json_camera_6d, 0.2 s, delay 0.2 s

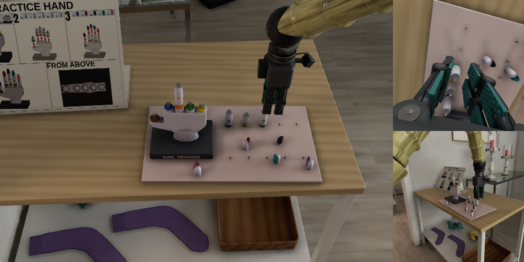R 195 -72 1101, 1 66 75, -6 75 -66, 27. Camera 869, -1 -67 -74
{"arm": {"position": [0.195, -0.072, 1.101], "rotation": [0.998, 0.043, -0.045, -0.062, 0.746, -0.663], "gripper": 0.027}}

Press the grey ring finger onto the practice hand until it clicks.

{"arm": {"position": [0.195, -0.067, 1.108], "rotation": [1.000, 0.009, -0.010, -0.013, 0.753, -0.658], "gripper": 0.027}}
